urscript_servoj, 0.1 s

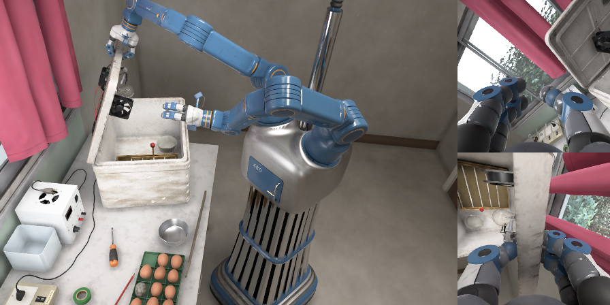R joints 10 50 -97 70 -104 -73 121, 394 -684 659, 38 -25 -89, 74 -49 46, 18, tips 0 -25 115, 15 16 117, -15 16 117. L joints -19 60 26 121 -8 -75 6, 440 -250 627, 70 -71 8, -44 -51 -73, 16, tips 0 20 116, 16 -19 117, -15 -19 117. Torso joints 433. Camera 1001 630 1357, -53 -54 -65, -75 65 7
servoj([0.1663, 0.8752, -1.6944, 1.2270, -1.8207, -1.2676, 2.1120]) # right
rq_move(214) # right
set_thumb([0.000, -0.025, 0.115]) # right
set_index([0.015, 0.016, 0.117]) # right
set_middle([-0.015, 0.016, 0.117]) # right
servoj([-0.3311, 1.0436, 0.4514, 2.1174, -0.1330, -1.3032, 0.1117]) # left
rq_move(219) # left
set_thumb([0.000, 0.020, 0.116]) # left
set_index([0.016, -0.019, 0.117]) # left
set_middle([-0.015, -0.019, 0.117]) # left
set_torso([0.433])

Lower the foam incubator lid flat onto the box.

servoj([0.1594, 0.8709, -1.6967, 1.2382, -1.8171, -1.2624, 2.1014]) # right
rq_move(248) # right
set_thumb([0.000, -0.009, 0.105]) # right
set_index([0.016, 0.003, 0.109]) # right
set_middle([-0.015, 0.003, 0.110]) # right
servoj([-0.3307, 1.0427, 0.4514, 2.1197, -0.1334, -1.3048, 0.1116]) # left
set_index([0.016, -0.018, 0.117]) # left
